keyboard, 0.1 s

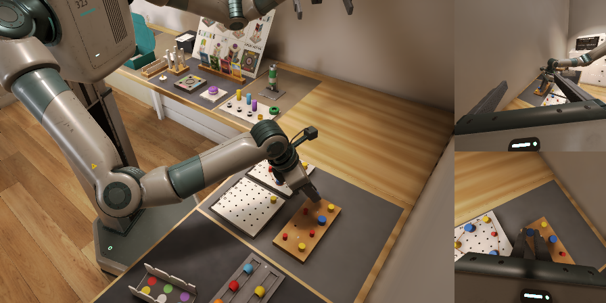R 190 665 545, 50 86 10, 18 0 -98, 20. L 258 315 923, -5 19 -98, -100 4 5, 128. Camera 719, -5 67 74, 100 7 0

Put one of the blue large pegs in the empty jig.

R> a19 r5 w4 x20
